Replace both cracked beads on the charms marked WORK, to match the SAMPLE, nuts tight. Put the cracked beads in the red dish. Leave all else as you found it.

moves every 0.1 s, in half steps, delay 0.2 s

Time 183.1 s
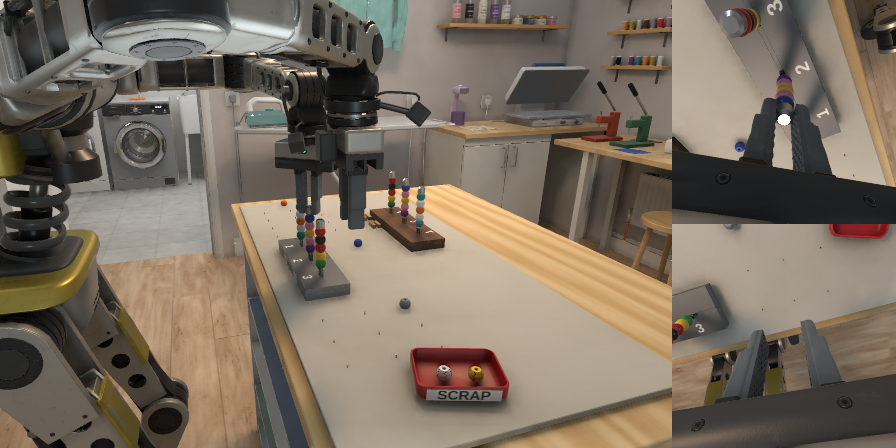C520 R505552396500600500525500403030e471488333 L487567453500600500412500548015e449505514

L500504500500622500500
L500504502500622500500
L499504502500622500500
L499504502500622500500
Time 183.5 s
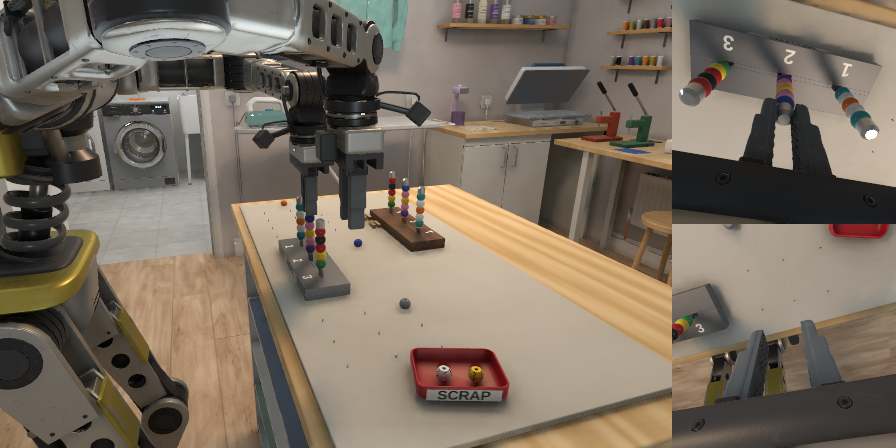C520 R505552396500600500525500403030e471488333 L487567453500600500481500598015e449506514

L500504500502622500500
L500504500502622501500
L500504502502622501500
L500504502500622500500
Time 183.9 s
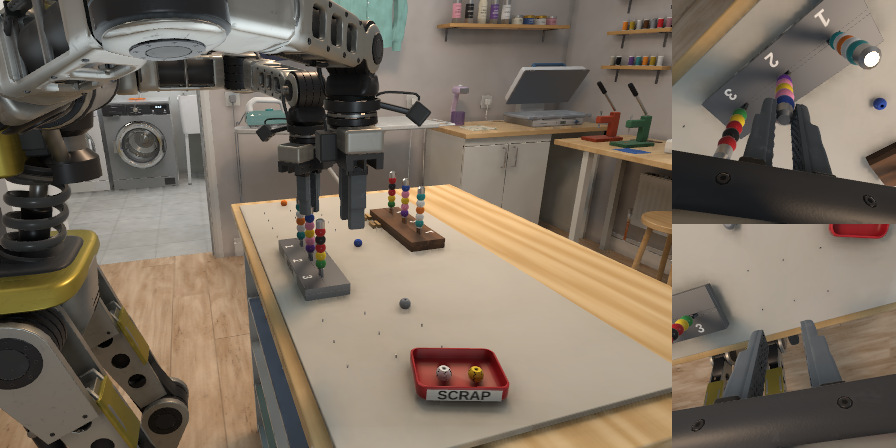C520 R505552396500600500525500403030e471488333 L487567453501600500565500576015e449506514

L500504502500622500500
L500504502502622500500
L500504502502624500500
L500502502500624500500
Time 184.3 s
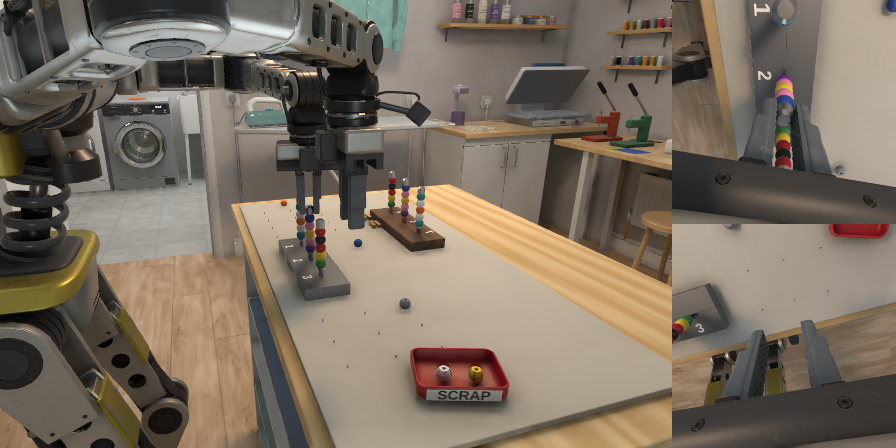C520 R505552396500600500525500403030e471488333 L487567453500600500600500498015e449506514

L500502502500622502500
L500502502502622500500e502492500
L500502500502622500500
L500502502500622500500
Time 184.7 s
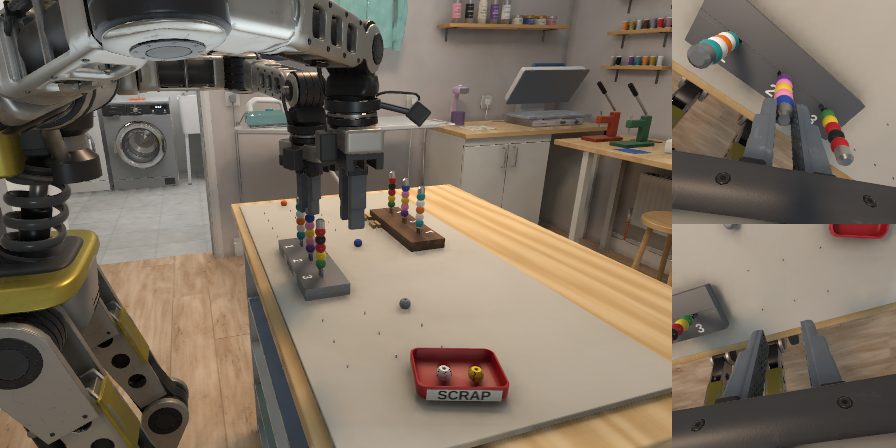C520 R505552396500600500525500403030e471488333 L487567453500600500561500420015e449506514

L500502502500620502500
L500502500502620500500
L500502500502612500510
L500502500500572500500
